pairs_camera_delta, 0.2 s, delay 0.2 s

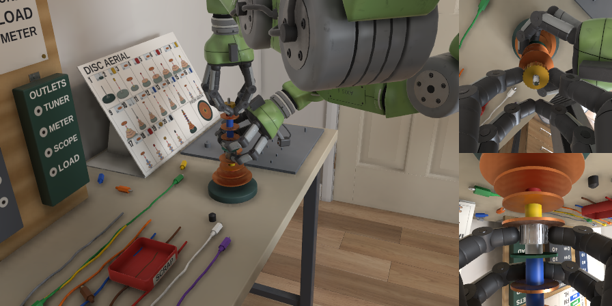R -14 -4 955, -79 62 -2, 33 40 -85, 22, tips 19 -21 130, 18 18 131, -18 10 128, -18 -11 128. L 3 -94 899, 4 90 44, 97 -14 18, 20, tips 19 18 146, 18 -18 146, -18 -5 145, -18 6 145. Base. Camera 520, -4 -90 -44

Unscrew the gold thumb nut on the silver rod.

R: position x=+0 y=+0 z=+1 rotation rx=+0.0 ry=-0.1 rz=+0.0 grip=-2 thumb thumb_x=+0 thumb_y=+0 thumb_z=+1 index index_x=+0 index_y=-3 index_z=-1 middle middle_x=+0 middle_y=+0 middle_z=+0 ring ring_x=+0 ring_y=+0 ring_z=+0 | L: position x=+7 y=-2 z=+3 rotation rx=-1.4 ry=-26.1 rz=-12.6 grip=-15 thumb thumb_x=+0 thumb_y=-11 thumb_z=-4 index index_x=+0 index_y=+16 index_z=-6 middle middle_x=+0 middle_y=+14 middle_z=-7 ring ring_x=+0 ring_y=-14 ring_z=-7 | base forward=+0 left=+0 turn_left=+0.0
